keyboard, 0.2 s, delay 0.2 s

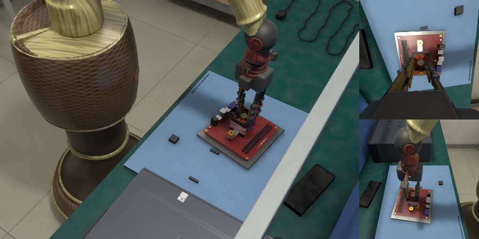R 195 877 787, 0 100 0, -75 0 67, 32. Camera 997, 0 76 65, 100 0 0

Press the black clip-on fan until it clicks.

> a2 r2 w1
